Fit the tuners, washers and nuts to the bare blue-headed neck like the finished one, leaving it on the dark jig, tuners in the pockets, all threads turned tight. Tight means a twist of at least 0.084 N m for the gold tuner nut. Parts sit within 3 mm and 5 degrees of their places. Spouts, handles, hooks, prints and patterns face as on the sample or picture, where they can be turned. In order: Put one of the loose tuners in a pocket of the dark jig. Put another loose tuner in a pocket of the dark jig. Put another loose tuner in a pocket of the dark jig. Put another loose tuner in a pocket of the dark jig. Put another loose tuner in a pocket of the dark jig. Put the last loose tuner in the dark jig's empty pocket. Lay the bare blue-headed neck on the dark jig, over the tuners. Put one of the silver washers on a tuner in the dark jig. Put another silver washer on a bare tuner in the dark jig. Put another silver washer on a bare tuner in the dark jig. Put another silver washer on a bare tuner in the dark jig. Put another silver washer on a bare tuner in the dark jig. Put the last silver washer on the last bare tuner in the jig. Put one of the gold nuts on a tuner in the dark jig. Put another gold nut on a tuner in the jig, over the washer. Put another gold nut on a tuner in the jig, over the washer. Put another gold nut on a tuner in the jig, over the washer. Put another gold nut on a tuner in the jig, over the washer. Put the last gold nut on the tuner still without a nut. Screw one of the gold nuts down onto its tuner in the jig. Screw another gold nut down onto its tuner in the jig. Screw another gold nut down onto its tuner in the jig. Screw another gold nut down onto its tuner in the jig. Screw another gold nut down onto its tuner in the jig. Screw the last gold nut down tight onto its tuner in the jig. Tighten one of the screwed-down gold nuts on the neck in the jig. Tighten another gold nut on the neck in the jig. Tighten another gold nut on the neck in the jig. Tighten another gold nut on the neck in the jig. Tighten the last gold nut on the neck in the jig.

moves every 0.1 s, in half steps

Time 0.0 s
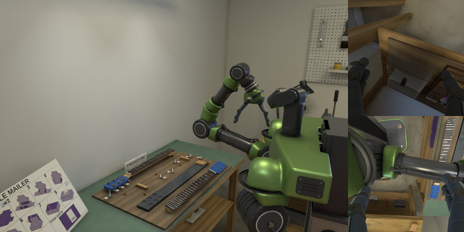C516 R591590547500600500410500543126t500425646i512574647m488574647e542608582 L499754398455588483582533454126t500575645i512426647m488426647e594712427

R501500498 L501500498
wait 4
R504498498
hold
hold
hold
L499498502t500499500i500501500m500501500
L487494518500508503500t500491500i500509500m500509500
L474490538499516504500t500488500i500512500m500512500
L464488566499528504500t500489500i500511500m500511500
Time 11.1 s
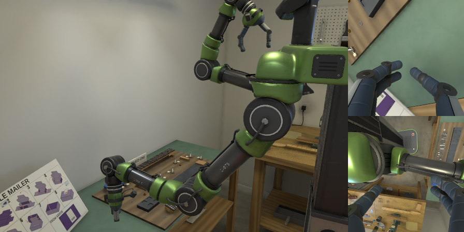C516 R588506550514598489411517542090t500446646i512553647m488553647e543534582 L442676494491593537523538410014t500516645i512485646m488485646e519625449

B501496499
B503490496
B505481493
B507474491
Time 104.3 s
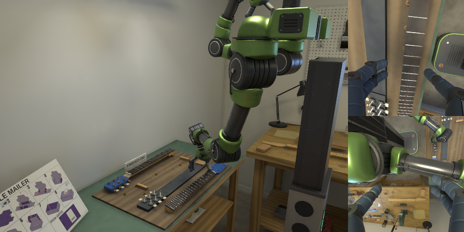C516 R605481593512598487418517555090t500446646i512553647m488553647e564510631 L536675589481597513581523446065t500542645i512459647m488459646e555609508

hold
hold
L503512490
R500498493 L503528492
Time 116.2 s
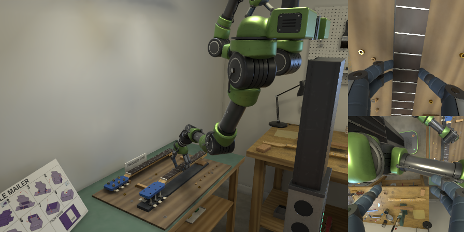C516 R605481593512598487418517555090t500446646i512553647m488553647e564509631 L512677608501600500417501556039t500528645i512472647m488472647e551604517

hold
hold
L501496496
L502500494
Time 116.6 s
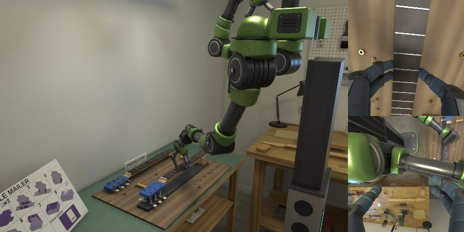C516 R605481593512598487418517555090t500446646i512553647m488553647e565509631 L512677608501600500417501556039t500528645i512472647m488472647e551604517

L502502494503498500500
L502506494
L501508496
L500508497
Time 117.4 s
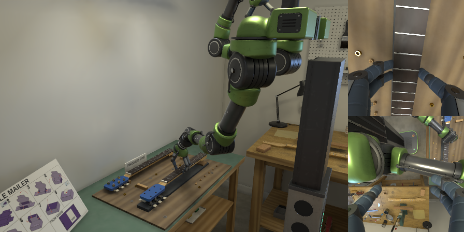C516 R605481593512598487418517555090t500446646i512553647m488553647e565509631 L512681608501600501417501555039t500528645i512472647m488472647e550604517

L502510497
L501508496
L500508497
L500508497
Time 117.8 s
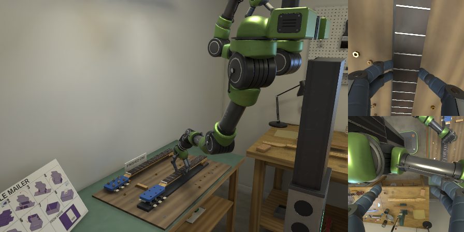C516 R605481592512598487418517555090t500446646i512553647m488553647e564509631 L512683607501600501417501555039t500528645i512472647m488472647e550603517

L501510498
L501508498
L502510497
L501508496
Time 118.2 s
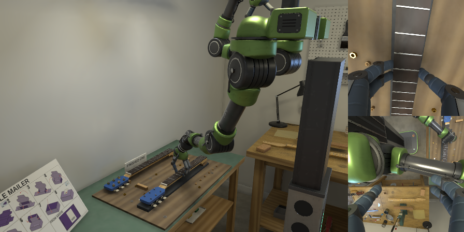C516 R605481593512598487418517555090t500446646i512553647m488553647e565509631 L512686608501600501417501555039t500528645i512472647m488472647e550603518

L501508496
L501508496
L500506497
hold
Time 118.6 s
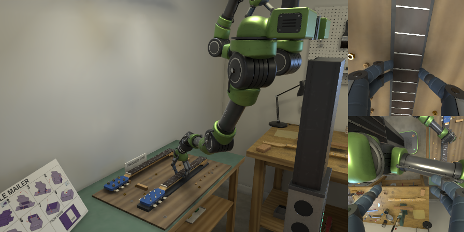C516 R605481592512598487418517555090t500446646i512553647m488553647e564509631 L512687608501600501417500555039t500528645i512472647m488472647e550602519

L501500498
hold
L500496497
L501496496
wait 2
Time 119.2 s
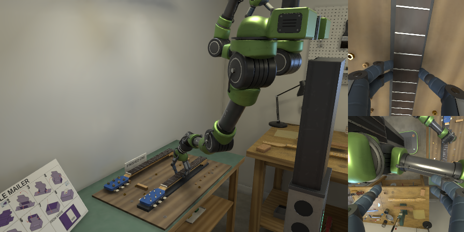C516 R605481593512598487418517555090t500446646i512553647m488553647e564509631 L512687608501600501417500555039t500528645i512472647m488472647e550602519

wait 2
Lt500479493i500518495m500519494
L502498497t500490498i500509498m500509498
Lt500501500i500499500m500500501
Lt500502500i500498500m500498500
Lt500502500i500497500m500497500
Lt500503500i500497500m500496500
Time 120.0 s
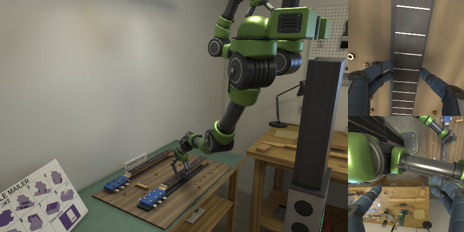C516 R605481592512598487418517555090t500446646i512553647m488553647e564509631 L512687608501600501417500555044t500531646i512470647m488470647e550602519

Lt500505500i500495500m500495500
hold
hold
hold
hold
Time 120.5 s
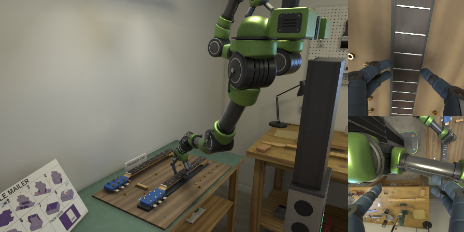C516 R605481592512598487418517555090t500446646i512553647m488553647e564509631 L512687608501600501417501555053t500536645i512465647m488465647e550602519

L500492497
L500480497
L500466497
L502456497
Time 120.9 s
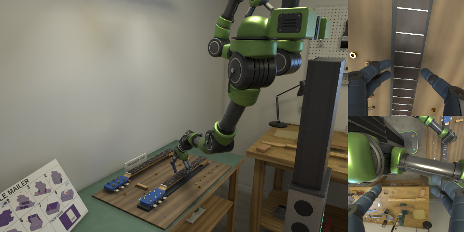C516 R605481593512598487418517555090t500446646i512553647m488553647e564509631 L512684608501600501417501555054t500536645i512465647m488465647e550603518

L501452496499500502500
L502454497497500500500
L502464497
L501478498497500500500
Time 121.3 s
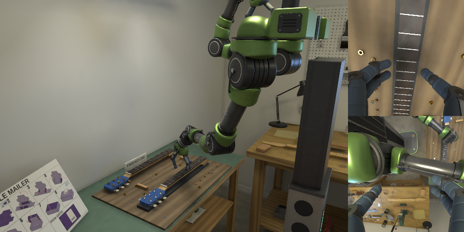C516 R605481592512598487418517555090t500446646i512553647m488553647e564509631 L512678608501600500417501555054t500536645i512465647m488465647e551604516

hold
hold
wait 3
Li500499500
Lt500507502i500493502m500493502
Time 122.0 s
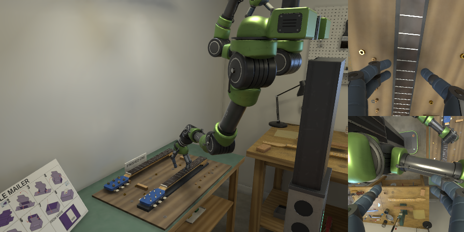C516 R605481592512598487418517555090t500446646i512553647m488553647e564509631 L512677608501600499417501555054t500536646i512465647m488465647e551604517

Lt500516503i500483503m500480503
Lt500529502i500469501m500473501
Lt500529499i500469498m500474499
Li500478497m500479497
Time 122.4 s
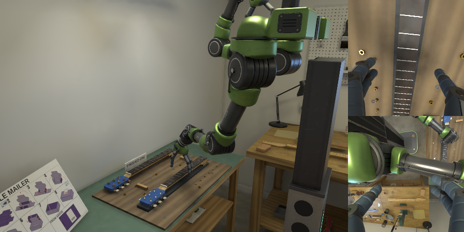C516 R605481592512598487418517555090t500446646i512553647m488553647e564509631 L512677608501600499417501555116t500567648i512432648m488435649e551604517

Lt500512497
hold
hold
L484478508502502501500t500496500i500505500m500504500
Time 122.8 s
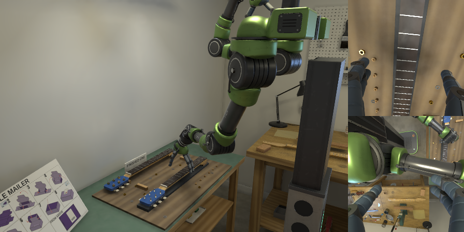C516 R605481592512598487418517555090t500446646i512553647m488553647e564509631 L512677608501600499417501555126t500575646i512426647m488427647e551604517

L465458521502506501500t500488500i500512500m500511500
L440428538502510504500
L423408550502514504500t500490499i500510499m500509499
L411394557504516505500t500490499i500510499m500509499
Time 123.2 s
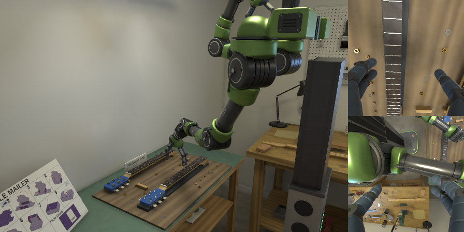C516 R605481592512598487418517555090t500446646i512553647m488553647e564509631 L503667614499600500420499560103t500561646i512441647m488440647e547600521

L408386561504518505500t500489500i500511500m500510500
L405386562505518506500t500488500i500512500m500511500
L406390560506516505500t500488498i500512498m500512500
L419414550505512504500t500488493i500512493m500511495
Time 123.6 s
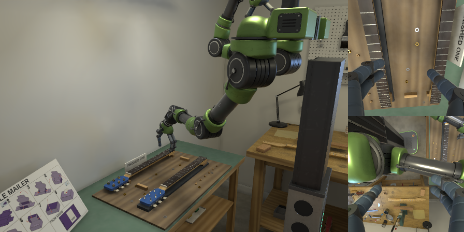C516 R605481593512598487418517555090t500446646i512553647m488553647e564509631 L488650624497600503426496567074t500546644i512456645m488454647e539591530

L436440540503510502500t500487487i500513487m500511490
L461468523t500488487i500512487m500513485
Lt500489491i500511491m500511489
Lt500490496i500510496m500510494
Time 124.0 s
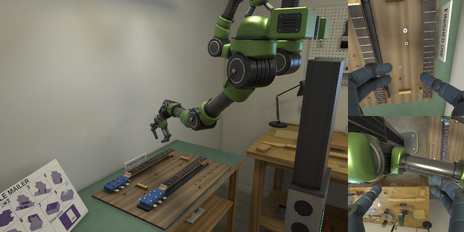C516 R605481593512598487418517555090t500446646i512553647m488553647e565509631 L481645629496600503428495569045t500532631i512470632m488469633e534583536

Lt500491498i500509498m500510497
Lm500506499
Lt500495500i500504500m500506500
Lt500498499i500501500m500501500
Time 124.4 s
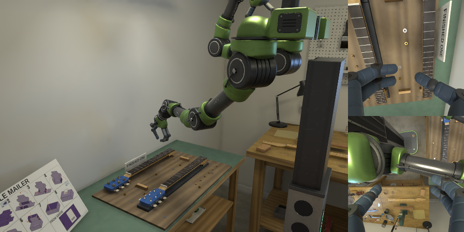C516 R605481592512598487418517555090t500446646i512553647m488553647e565509631 L481644629496600504428494569027t500522630i512479631m488478631e533583536

Lt500494497i500504498m500504498 B500498500
Lt500498499i500501499m500502499 B502492500
Lt500496499i500503499m500503499 B503483500
Lt500502502i500499501m500500501 B505473500
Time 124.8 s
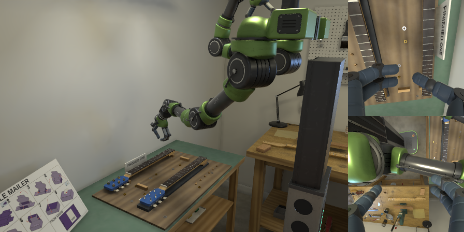C516 R606481595512598487418517555090t500446646i512553647m488553647e566509634 L482644632496600504428494569020t500518628i512481629m488481630e535583539

B506465500
Li500499501 B508458499
B509452499
B510447499
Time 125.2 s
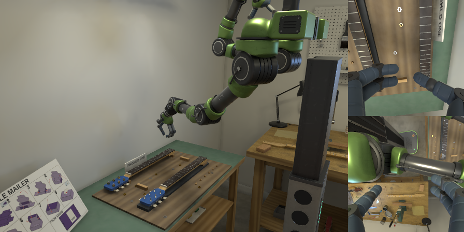C516 R614481613512598487418517555090t500446646i512553647m488553647e573509649 L491644650496600504428494570024t500521630i512480630m488480630e542583554

B510444500
B510441499
B511440499
B511439499
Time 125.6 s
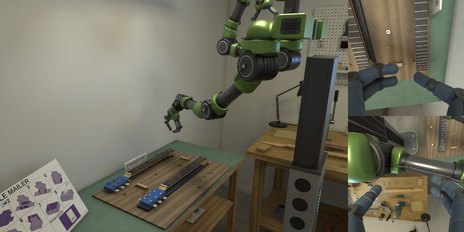C516 R624481636512598487418517555090t500446646i512553647m488553647e583509672 L501644673496600504429494570024t500521630i512480630m488480630e552583577

B511441500
B510443500
B510447499
B509452499
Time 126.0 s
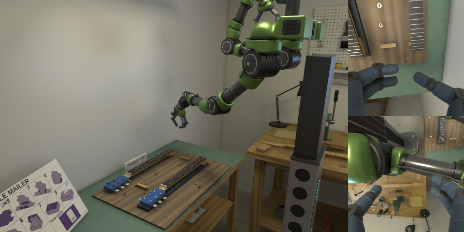C516 R634481658512598486419517555090t500446646i512553647m488553647e593509694 L511645695496600503429494570024t500521630i512480630m488480630e562583599

B508458499
B506465500
B505473500
B503482500
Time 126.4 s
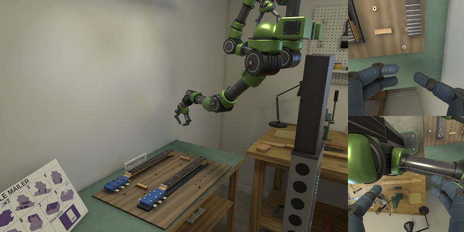C516 R640481671512598486419517555090t500446646i512553647m488553647e599509707 L517645708496600504429494570024t500521630i512480630m488480630e568583613

B502491500
hold
hold
hold
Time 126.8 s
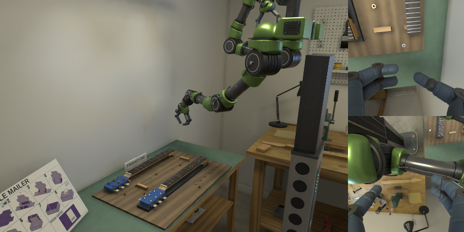C516 R640481671512598487419517555090t500446646i512553647m488553647e599509709 L517644708496600504429494570024t500521630i512480630m488480630e569583615

hold
hold
hold
hold
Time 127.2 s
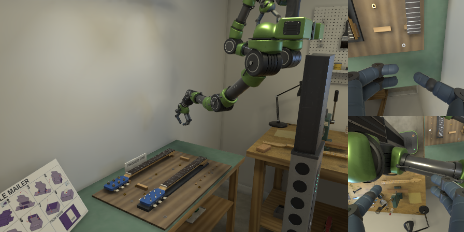C516 R641481672512598487419517555090t500446646i512553647m488553647e600509710 L517644709496600504429494570024t500521630i512480630m488480630e569583615

hold
hold
hold
hold
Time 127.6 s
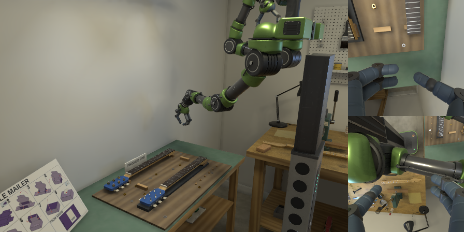C516 R640481671512598487419517555090t500446646i512553647m488553647e600509710 L517644708496600504429494570024t500521630i512480630m488480630e569583615

hold
hold
L502498497
R501506496e497510498 L501504496e498502503
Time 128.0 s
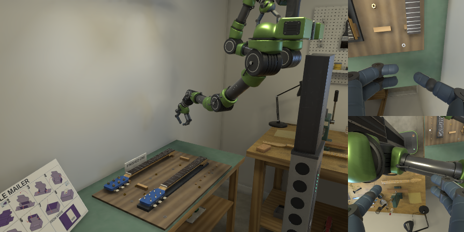C516 R640481672512598487419517555090t500446646i512553647m488553647e600509710 L517644709496600504429494570024t500521630i512480630m488480630e569583615

R500516493e497522498 L499516494e498512503
R499530492e497536498 L499530494e496526505
R499542494e498548499 L501542496e496538505
R501556496e499562502 L501554496e496546505
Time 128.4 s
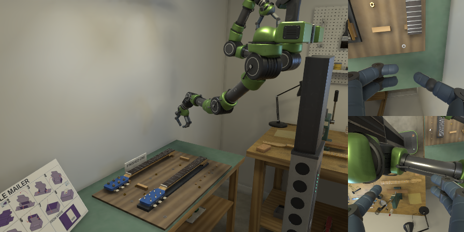C516 R640486671512598487419517555090t500446646i512553647m488553647e600513710 L517650708496600504429494570024t500521630i512480630m488480630e569587615

R502566497e499570502 L502564497e496548505
R502564497e497568500 L502564497e496548505
R501560496e497564500 L502560497e496548505
R501556496e498562499 L501556496e496548505
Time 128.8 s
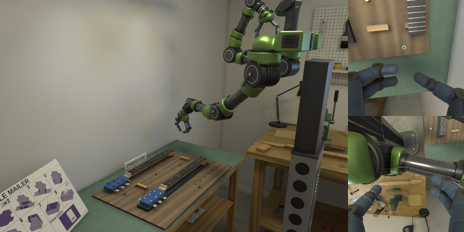C516 R640495672512598487419517555090t500446646i512553647m488553647e600523710 L517659708496600504429494570024t500521630i512480630m488480630e569595615

R500554493e498560499 L501552496e496550505
R502554494e498560499 L501552496e496550505
R501556496e498562499 L501554496e496550505
R501554496e500560500 L501552496e496550505
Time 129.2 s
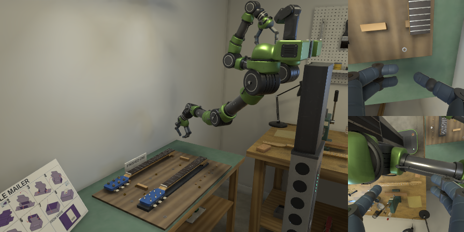C516 R640505671512598487419517555090t500446646i512553647m488553647e600532710 L517669708496600504429494570024t500521630i512480630m488480630e569604615

R501552496e498558499 L501552496e498550503
R501552496e498558499 L500552497e498550503
R501554496e498558499 L501552496e496552505
R501554496e498560499 L501554496e496552505
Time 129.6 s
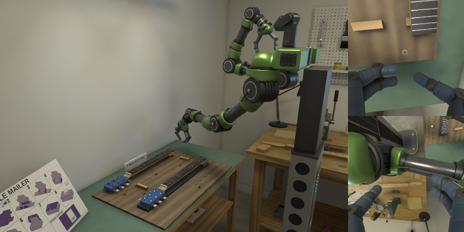C516 R640514671512598487419517555090t500446646i512553647m488553647e600541710 L517677708496600504429494570024t500521630i512480630m488480630e569613615

R501556496e500562500 L501554496e498552503
R501556496e500562500 L502556497e496550505
R501554496e500560500 L502554497e496550505
R501554496e498560499 L501552498e496550505
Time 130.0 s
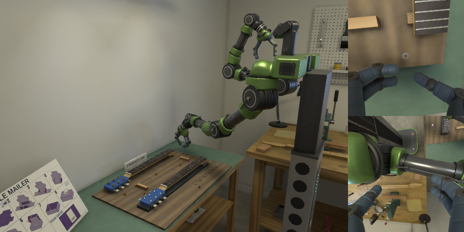C516 R640523671512598487419517555090t500446646i512553647m488553647e600550710 L517686708496600504429494570024t500521630i512480630m488480630e569621615

R501552496e498558499 L500550497e498552503
R502546494e498552499 L500544497e498554503
R502536494e501542498 L501534496e499546502
R501522496 L501522496e499530502
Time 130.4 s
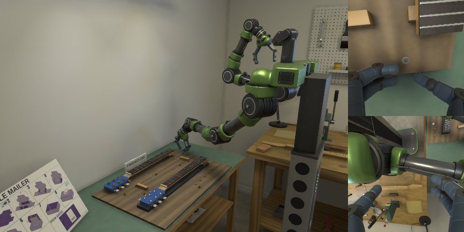C516 R640530671512598487419517555090t500446646i512553647m488553647e600558710 L517693708496600504429494570024t500521630i512480630m488480630e569631615

hold
hold
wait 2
L499500494
L496500492
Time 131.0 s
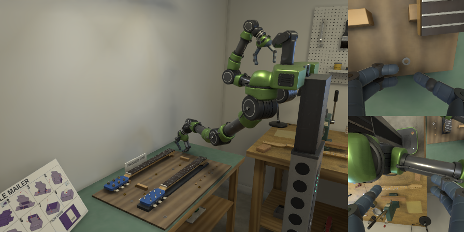C516 R640531671512598487419517555090t500446646i512553647m488553647e600559710 L517694708496600504429494570024t500521630i512480630m488480630e569633615

L495500489
L494500488503498500500
L495502489
L496506492
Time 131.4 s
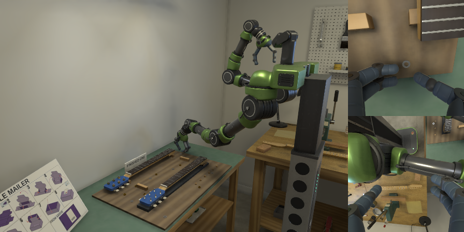C516 R640531671512598487419517555090t500446646i512553647m488553647e600559710 L516695707496600504428494569024t500521630i512480630m488480630e568634614

L498510496
L500514497
L502514497
L502514497
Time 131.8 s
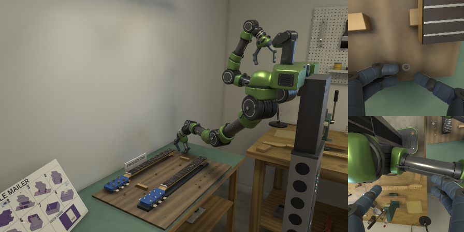C516 R640531671512598487419517555090t500446646i512553647m488553647e600559710 L515697707496600505428494569024t500521630i512480630m488480630e568634614

L502512497
L501514496
L501514496
L500514497
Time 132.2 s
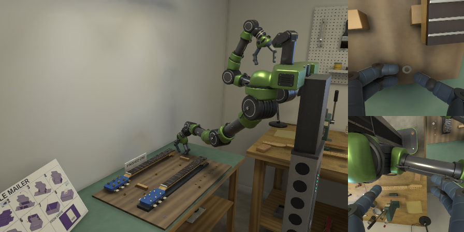C516 R640531671512598487419517555090t500446646i512553647m488553647e600559710 L516699707496600505428494569024t500521630i512480630m488480630e568634614

L500510497
hold
L501498496
hold
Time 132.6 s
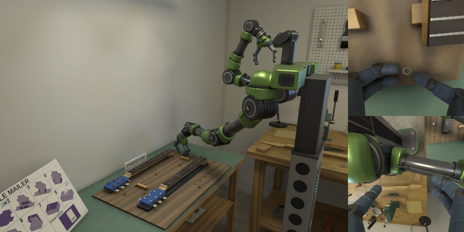C516 R640531671512598487419517555090t500446646i512553647m488553647e600559710 L516700707496600505428494569024t500521630i512480630m488480630e568633615

Li500500501
hold
hold
hold
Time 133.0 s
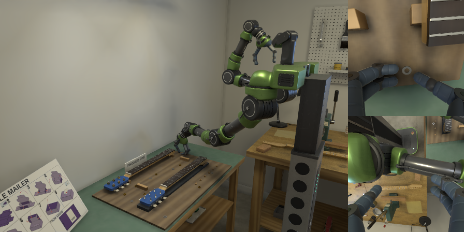C516 R640531671512598487419517555090t500446646i512553647m488553647e600559710 L516700707496600505428494569024t500521630i512480630m488480630e568633614

Lt500495500i500505500m500505500
hold
Lt500495500i500505500m500505500
Lt500495500i500505500m500505500
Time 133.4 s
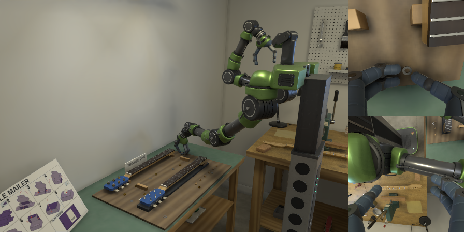C516 R640531671512598487419517555090t500446646i512553647m488553647e600559710 L516700707496600505428494569015t500516630i512484630m488484630e568633614

Lt500495500i500505500m500505500
Lt500495500i500505500m500505500
Lt500495500i500505500m500505500
Lt500495500i500505500m500505500
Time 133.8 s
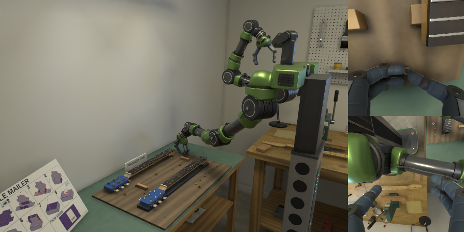C516 R640531671512598487419517555090t500446646i512553647m488553647e600559710 L515700707496600505428494569005t500511630i512489631m488490631e568633614

Lt500500499i500500499m500505500
Lt500498499i500502499m500500499
Lt500496497i500503498m500500499
Lt500495497i500504498m500500499
hold
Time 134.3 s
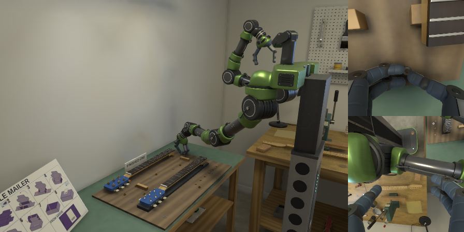C516 R640531671512598487419517555090t500446646i512553647m488553647e600559710 L515700707496600505428494569003t500511630i512489631m488493630e568633614

hold
L502492497
L502484497
L501474498
L499466494
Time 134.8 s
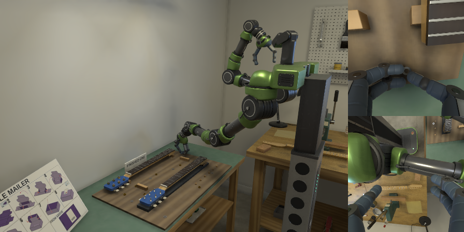C516 R640531671512598487419517555090t500446646i512553647m488553647e600559710 L516698707496600505428494569003t500510629i512488631m488493630e568634614

L492462470500496500500
L484460437500490500500
L472466390500484500500
L460470354500478500500
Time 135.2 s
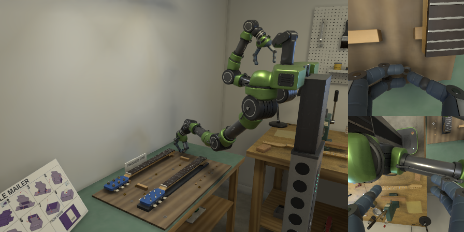C516 R640531672512598487419517555090t500446646i512553647m488553647e600559710 L514693702496600505426494567002t500510629i512488632m488493630e569640608

L454478330498472499500
L452480319498468499500
L451484316498464499500
L451484316497462500500
